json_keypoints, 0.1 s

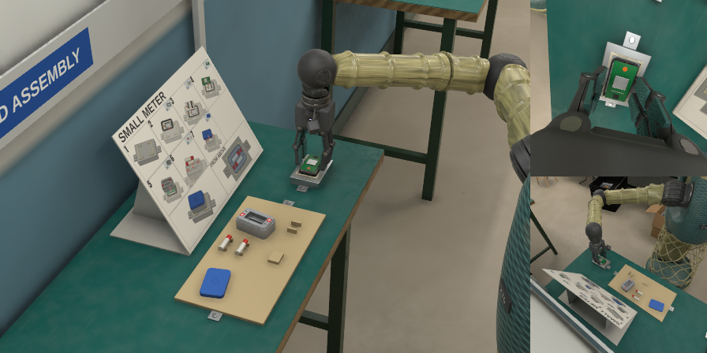R 471 -611 850, 1 0 -100, 92 -40 1, 48. Camera 613 988 1936, -1 -81 -58, -100 3 -1
{"arm": {"points": [470.3, -611.5, 970.2, 440.1, -597.6, 850.0, 502.5, -625.1, 850.5]}}

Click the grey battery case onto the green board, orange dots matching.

{"arm": {"points": [470.8, -611.4, 972.2, 440.5, -597.5, 852.0, 502.9, -625.0, 852.5]}}
